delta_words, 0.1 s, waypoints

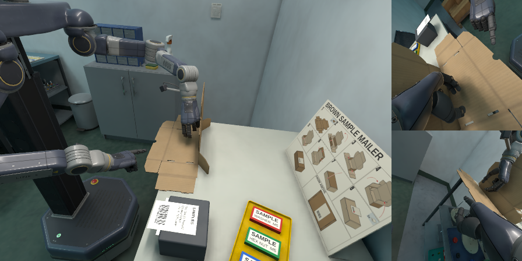R -229 576 537, 14 98 17, 62 -22 75, 0, tips 32 83 88, 27 145 95, 5 40 64, -10 38 59, -21 38 55. L -4 473 695, 14 95 27, 0 -27 96, 36, tips 15 -21 124, 24 -72 125, 6 -72 125, -10 -40 66, -21 -39 59. Base. Camera 1319, 3 56 83, 100 -6 0

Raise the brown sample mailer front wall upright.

R up 1 tipleft 1 open 1t500500500i500500499m500500500r500500500l500500500 L left 1 down 18 tipaway 0 open 1t500500500i500500500m500500500l500501500 B500500500
